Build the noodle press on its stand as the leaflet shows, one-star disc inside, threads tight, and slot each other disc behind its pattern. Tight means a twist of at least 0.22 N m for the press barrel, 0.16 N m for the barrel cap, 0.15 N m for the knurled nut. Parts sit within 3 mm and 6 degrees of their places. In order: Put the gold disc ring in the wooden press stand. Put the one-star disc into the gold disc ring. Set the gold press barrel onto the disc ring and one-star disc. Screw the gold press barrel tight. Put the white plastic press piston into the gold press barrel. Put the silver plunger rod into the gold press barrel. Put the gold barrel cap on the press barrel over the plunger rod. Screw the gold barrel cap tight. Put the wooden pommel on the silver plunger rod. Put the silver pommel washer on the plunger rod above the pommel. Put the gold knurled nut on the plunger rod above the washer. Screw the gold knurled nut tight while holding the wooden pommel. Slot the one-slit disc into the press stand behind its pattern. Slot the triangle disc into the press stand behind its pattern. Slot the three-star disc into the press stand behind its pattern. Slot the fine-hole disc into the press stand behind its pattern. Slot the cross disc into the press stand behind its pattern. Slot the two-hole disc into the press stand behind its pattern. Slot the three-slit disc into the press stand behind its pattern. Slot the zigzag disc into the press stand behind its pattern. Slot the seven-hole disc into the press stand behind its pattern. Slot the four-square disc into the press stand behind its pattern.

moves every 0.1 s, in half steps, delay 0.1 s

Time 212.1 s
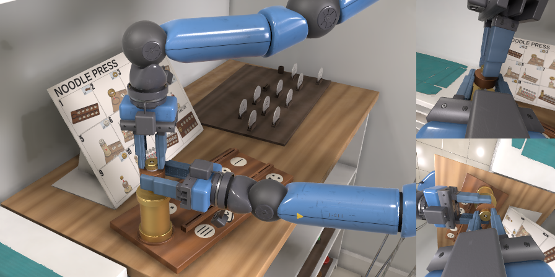C531 R473622427500600500400500506025e545557459 L470627428405498531531500595047e599607386

R496502499499612501500
R494502500500612500500
R494502500500612500500
R494502500500610500500
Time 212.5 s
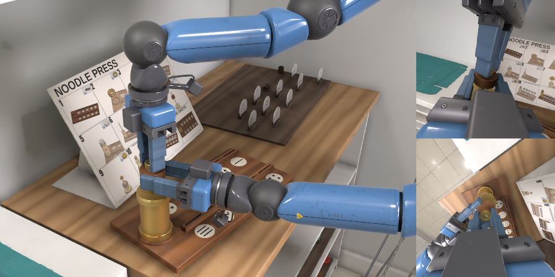C531 R473622427500600500438500579025e545558459 L470627428405498531531500595047e599607386

R494502500500582500500 L501518501498500496500
R493502502501538501500
hold
hold
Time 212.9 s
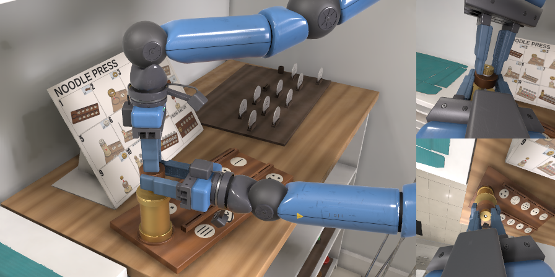C531 R473622427500600500502500600025e545557459 L470627428405498531531500595047e599607386

R493502502500550500500
R493502502500598500500
R493502502501616501500
R493502502501618501500
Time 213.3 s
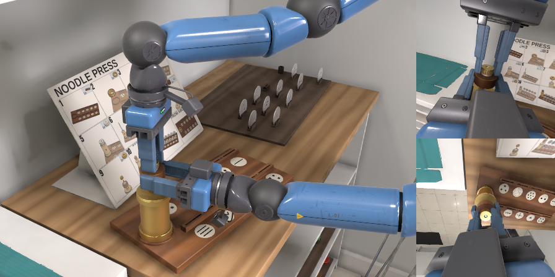C531 R473622427500600500538500593025e545557459 L470627428405499531531500595047e599607386

R493502502501618501500
R494502503500612500500
R496502499499584501500
R496502499500556500500
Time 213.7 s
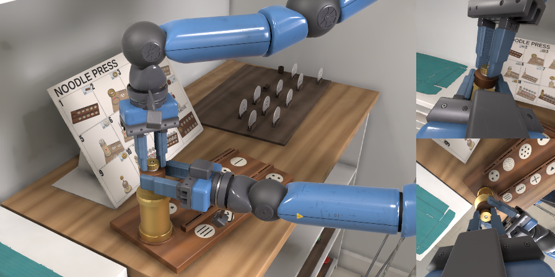C531 R473622427500600501595499531024e545557459 L470627428405498531531500595047e599607386

R497502500500496500500 L497502500500500500500
hold
R497502503
hold
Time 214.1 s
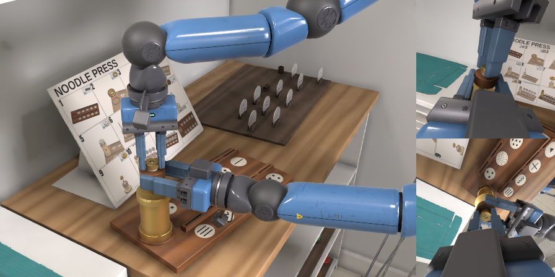C531 R472622427500600500598500519024e545557459 L470627428405498531531500595047e599607386

hold
L499500499500500500500
hold
hold
hold
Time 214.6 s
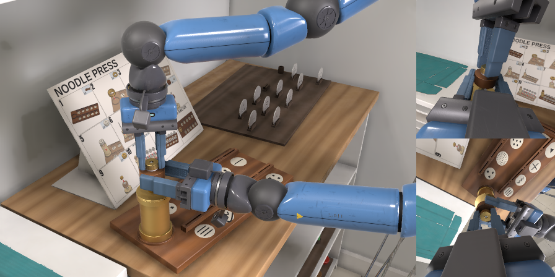C531 R472622427500600500598500519024e545557459 L470627428405499531531500595047e599607386

R499502501500498500514 L500500500500500500517
hold
hold
hold
hold
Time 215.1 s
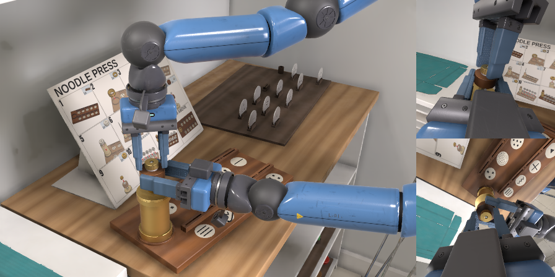C531 R472622427500600500598500520038e545557459 L470627428405499531531500595049e599607386

hold
hold
hold
R501500501
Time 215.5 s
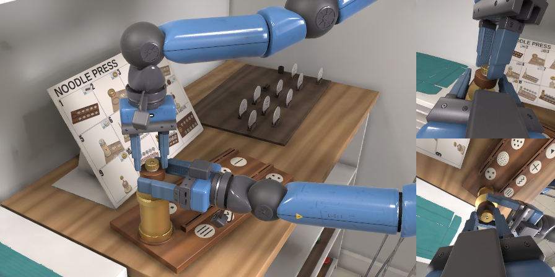C531 R472622427500600500598499520038e545557459 L470627428405499531531500595064e599607386

hold
R500484503 L510500498
R502460504 L525502493
R509450517500502500500 L539502490
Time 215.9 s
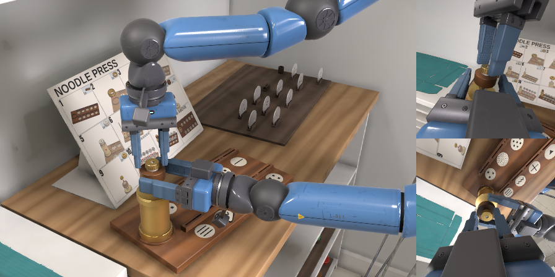C531 R472620428500600500598500520038e545558459 L471627427405499531531500595064e600607385

R518458530500506500497 L545500487
R530482557501510499500 L540500488
R541506583501512499500 L531500490
R547524600500516500500 L518500495
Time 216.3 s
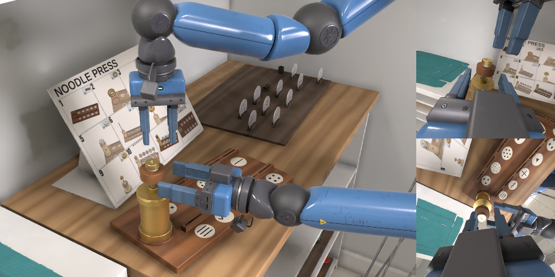C531 R477613437500600500599500515038e549566463 L480627425405499531531500595064e608607383

R549534607499518504500 L510500498
R551536608499516507496 L506500500
R552534607499516510494 L507500498
R553534605499518507500 L505490480500498500500
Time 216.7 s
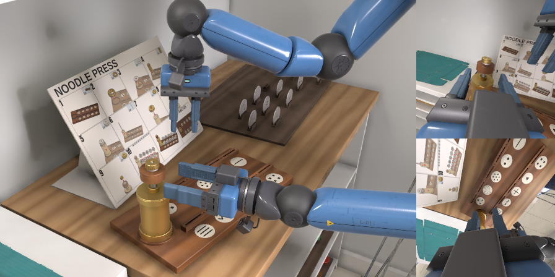C531 R488620460495600499600505503029e562585476 L482627424405499531531500595064e611607382

R553534605500518503500 L498476452500490500500
R552532607501516501500 L490454413500480500500
R550534605501516499496 L485432373499470499500
R549532598501516499500 L487424356500466497500
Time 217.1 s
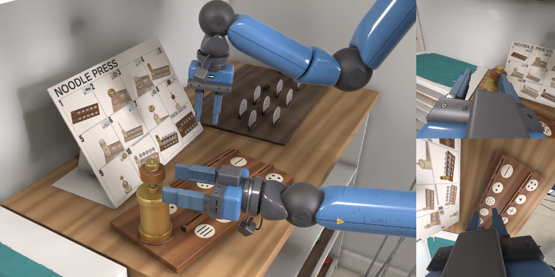C531 R499627483492600499599508490025e577596487 L481620410402499521521500598064e615606382

R545528590501516499500 L495428360500466500500
R544528589501514499500 L501434371500470500500
R547530594501514493500 L503446395500476500500
R552532601501516490496 L505462423500482500500
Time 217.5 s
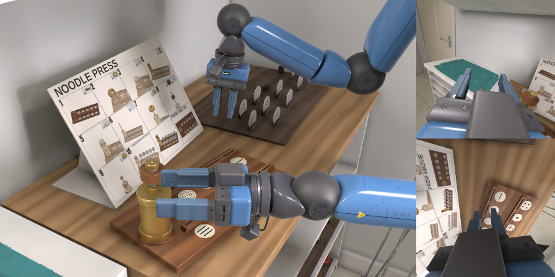C531 R509633503493600500597506478025e587601494 L480605383400500498498500600064e619605385

R555532604501518490500 L504482457
R553532605500518492500 L501494484
R553532605500516494500
R552532601501516499497
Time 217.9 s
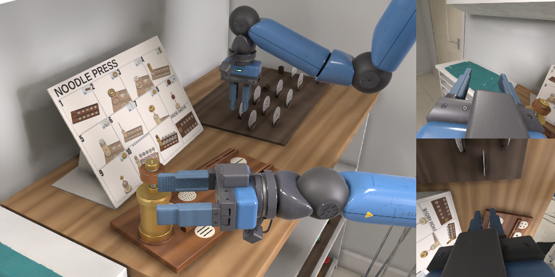C531 R521640526500600500594500466021e593603500 L481602376400500493493500600064e619605387

R547528594501516501500
R539526579500512500500
R525528550501508499500
R511526524
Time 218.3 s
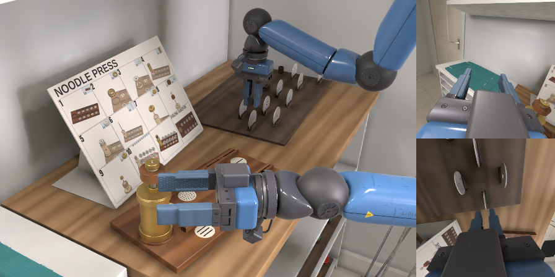C531 R531647545500600499590499456018e597604504 L481601375400500493493500600064e619605387

R503516508
hold
hold
hold
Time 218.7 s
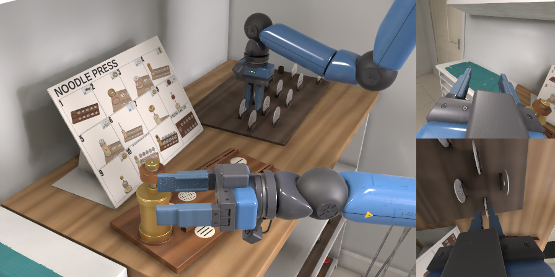C531 R531650547501600500590500455018e598604505 L481602375400500492492500600064e619605387

hold
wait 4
R503498500
hold
hold
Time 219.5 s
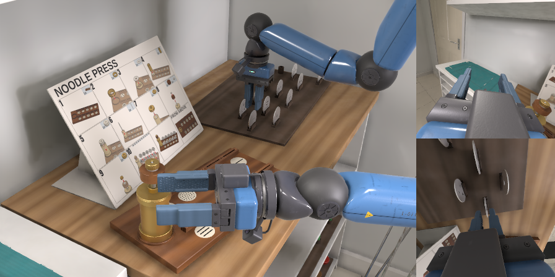C531 R531650547501600500590500456018e598604505 L481602375400500492492500600064e619605387

hold
R501510499
R501520499
R503524497
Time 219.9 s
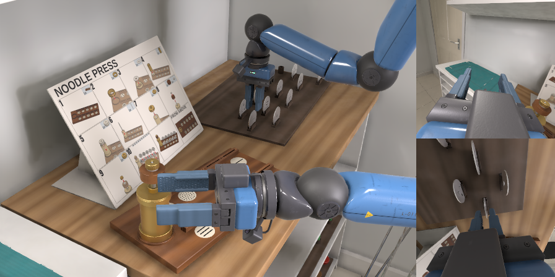C531 R532651547501600500590500456018e598604505 L481602375400500492492500600064e619605387

R501520499500500500482
R501512499
hold
R500500500
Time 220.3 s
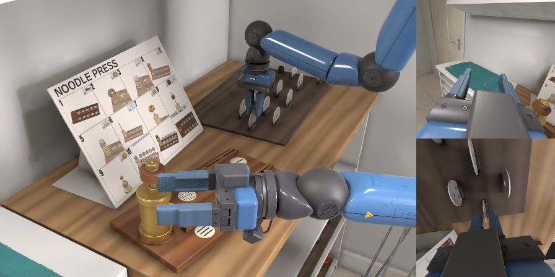C531 R532655546501600500590499456018e599604504 L481602375400500492492500600064e619605387

hold
hold
hold
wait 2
R501476499
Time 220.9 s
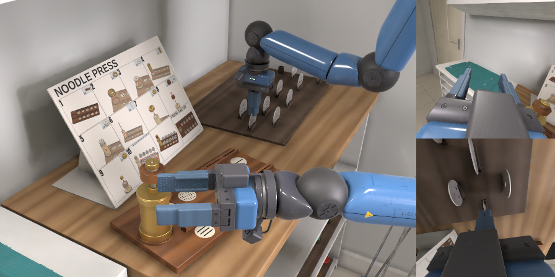C531 R532655546500600500590500455001e599604504 L481602375400500492492500600064e619605387

R500456494500502500500
R489464471501506501500
R476482440503508503500
R465490411506512503500
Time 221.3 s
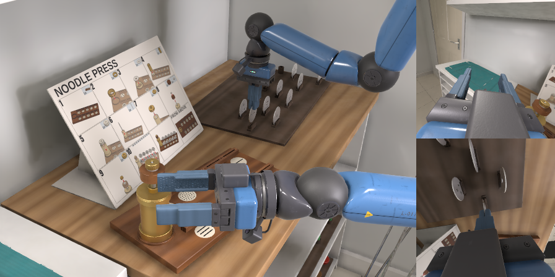C531 R531649544500600501589500453001e599604503 L481602375400500492492500600064e619605387

R455490392506516503500
R453490385506518503500
R452490386504518504500
R455490395504516504500
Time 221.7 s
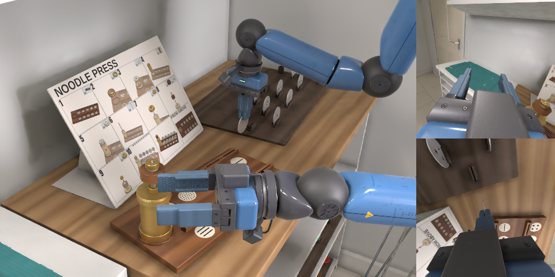C531 R523647525498600505584504446001e598605497 L481602375400500492492500600064e619605387

R463494407504514504500
R476506437503510503500
R486516468
R495514490499502501500
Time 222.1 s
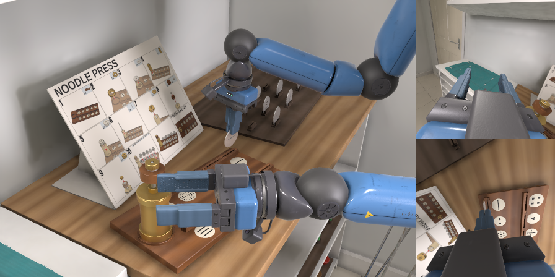C531 R514646502497599510576509436001e594604493 L481602375400500492492500600064e619605387

hold
hold
R500498500
hold
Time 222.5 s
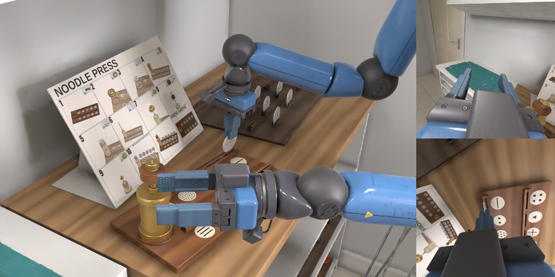C531 R513648501496599509576509435001e594604492 L481602375400500492492500600064e619605387

hold
hold
hold
R500500500
R500504497
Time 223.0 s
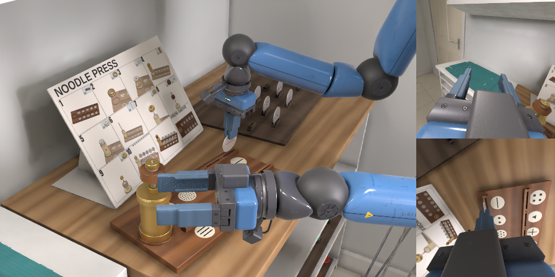C531 R513648501496599509576509435001e594604492 L481602375400500492492500600064e619605387

R501508496
R501508496
hold
R503502497
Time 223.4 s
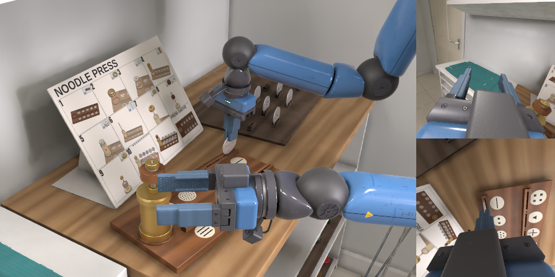C531 R513649500496599510576509435001e594604492 L481602375400500492492500600064e619605387

R504502496499500499500
hold
R503502497497500497500
R501504499495500493500
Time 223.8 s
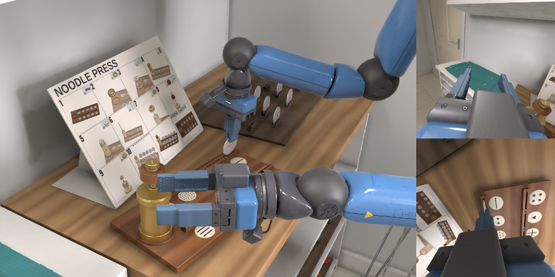C531 R514649500497600509576509435001e595604492 L481602375400500492492500600064e619605387

R500506503494500492500
R499508504494500495500
R497508503494500495500
R496506502497500494500
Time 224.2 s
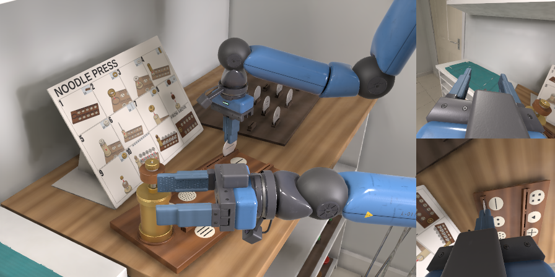C531 R513651500501600505576503435001e592603493 L481602375400500492492500600064e619605387

R497504503498500496500
R499502501499500499517
R499500501
hold
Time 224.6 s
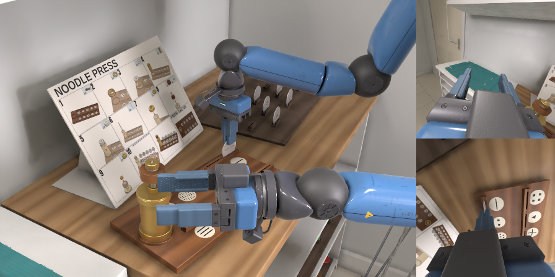C531 R513652501503600504576500435001e590602493 L481602375400500492492500600064e619605387

hold
hold
hold
hold
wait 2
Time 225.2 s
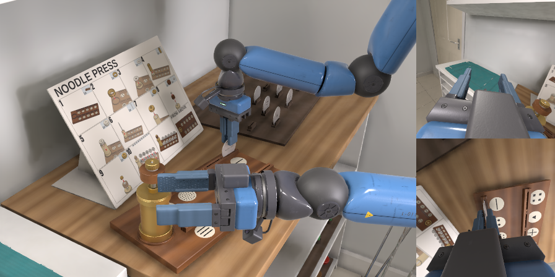C531 R513652501503600503576500435016e590602493 L481602375400500492492500600064e619605387

hold
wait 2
R501476501
R506454505500498500500
R514450518
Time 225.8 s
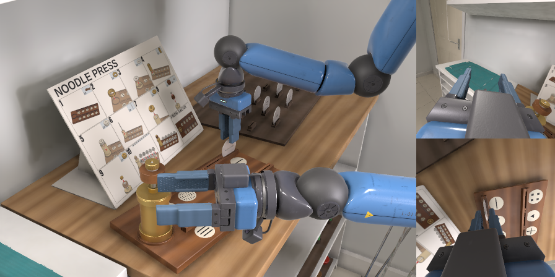C531 R513648501503600504576500435018e590602493 L481602375400500492492500600064e619605387

R523458531500496500500
R538476553499492501500
R553494575497490500500
R564506588499490499500
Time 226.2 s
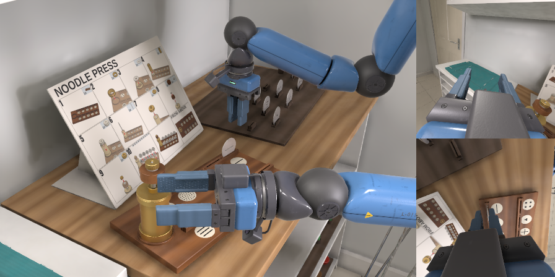C531 R518641508502600503578500438018e593603495 L481602375400500492492500600064e619605387

R564510590500488500500
R565514592499488501500
R565514592499488501500
R565512592500488500500
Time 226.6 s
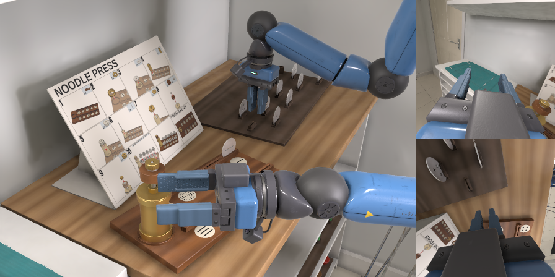C531 R534643530501600501584500446018e603605498 L481602375400500493493500600064e619605387

R564512590500488500500
R558512582499488501500
R549512568500490500500
R530518544
